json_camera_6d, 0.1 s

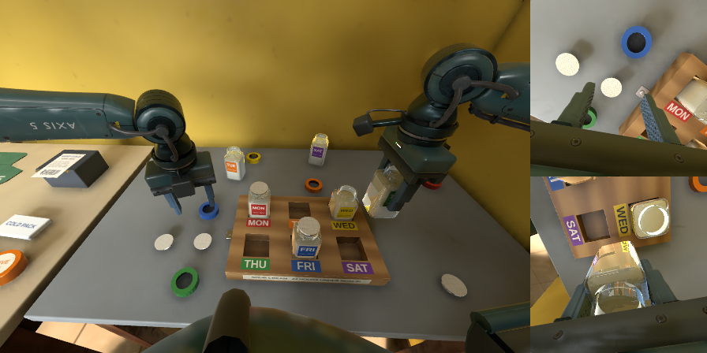R 236 31 381, 1 76 65, 1 -65 76, 54. L -154 61 433, -2 70 71, 95 -21 24, 60. Base. Head -8 41. Camera 444, 0 -75 -66
{"right": {"position": [0.236, 0.031, 0.381], "rotation": [-1.000, 0.003, 0.012, 0.007, -0.653, 0.758], "gripper": 0.054}, "left": {"position": [-0.154, 0.061, 0.433], "rotation": [-0.319, -0.676, 0.664, 0.948, -0.214, 0.237], "gripper": 0.060}, "base": [0.000, 0.000, 0.000], "head": [-0.134, 0.717]}

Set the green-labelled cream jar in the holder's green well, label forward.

{"right": {"position": [0.179, 0.031, 0.370], "rotation": [-1.000, -0.010, 0.013, 0.016, -0.652, 0.758], "gripper": 0.044}, "left": {"position": [-0.203, 0.087, 0.434], "rotation": [-0.311, -0.655, 0.689, 0.950, -0.200, 0.238], "gripper": 0.060}, "base": [0.000, 0.000, 0.000], "head": [-0.134, 0.717]}
